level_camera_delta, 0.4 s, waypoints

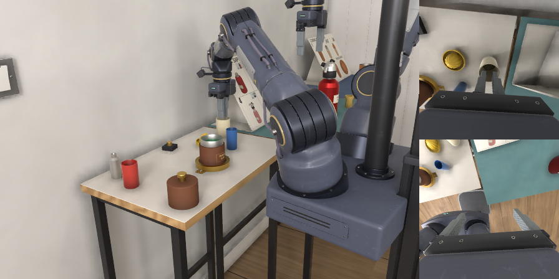R 322 142 1229, 0 100 0, 69 0 73, 110. L 36 370 1303, 0 100 -1, 58 0 82, 13. Base. Camera 1277, -1 34 94, 100 4 0

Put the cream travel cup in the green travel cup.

R500500500 L499500499500500500500 B500500500
